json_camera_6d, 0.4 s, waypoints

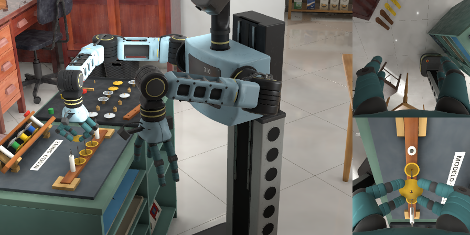R -329 78 1804, 3 90 44, -98 -6 20, 19, tips 19 -18 109, 19 18 109, -19 18 109, -19 -19 109. L -50 119 1310, 3 90 43, -50 -36 78, 112, tips 19 66 131, 19 -66 131, -19 -66 131, -19 66 131. Base. Camera 947, -2 -90 -43
{"right": {"position": [-0.329, 0.078, 1.804], "rotation": [-0.210, 0.439, -0.874, -0.977, -0.063, 0.203], "gripper": 0.019, "thumb": [0.019, -0.018, 0.109], "index": [0.019, 0.018, 0.109], "middle": [-0.019, 0.018, 0.109], "ring": [-0.019, -0.019, 0.109]}, "left": {"position": [-0.050, 0.119, 1.310], "rotation": [-0.863, 0.238, -0.445, -0.504, -0.361, 0.785], "gripper": 0.112, "thumb": [0.019, 0.066, 0.131], "index": [0.019, -0.066, 0.131], "middle": [-0.019, -0.066, 0.131], "ring": [-0.019, 0.066, 0.131]}, "base": [0.000, 0.000, 0.000]}

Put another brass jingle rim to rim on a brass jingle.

{"right": {"position": [-0.331, 0.098, 1.801], "rotation": [-0.202, 0.430, -0.880, -0.979, -0.061, 0.195], "gripper": 0.015, "thumb": [0.019, -0.017, 0.108], "index": [0.019, 0.015, 0.108], "middle": [-0.019, 0.015, 0.107], "ring": [-0.019, -0.016, 0.108]}, "left": {"position": [-0.050, 0.119, 1.311], "rotation": [-0.863, 0.238, -0.445, -0.504, -0.361, 0.785], "gripper": 0.112, "thumb": [0.019, 0.066, 0.131], "index": [0.019, -0.066, 0.131], "middle": [-0.019, -0.066, 0.131], "ring": [-0.019, 0.066, 0.131]}, "base": [0.000, 0.000, 0.000]}
